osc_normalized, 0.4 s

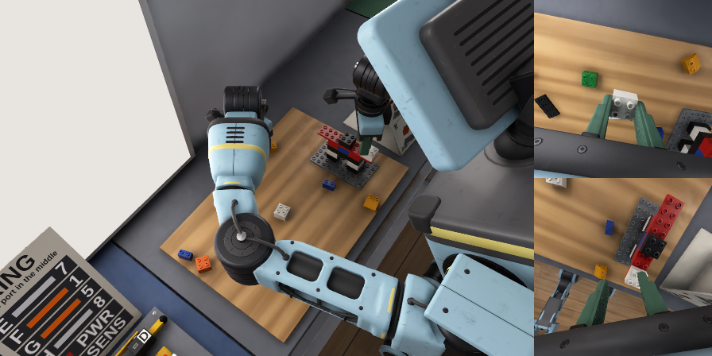R 410 -87 901, 1 0 -100, 59 -81 0, 41. L 597 95 868, 0 0 -100, -6 -100 0, 31. Base. Camera 153 535 1741, 37 -41 -83, -79 -61 -6

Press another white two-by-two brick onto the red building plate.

[-0.183, 0.106, -0.123, 0.000, 0.001, 0.443, 0.26, -0.165, -0.521, 0.002, 0.002, -0.002, 0.020, 0.99, 0.000, 0.000, 0.000]
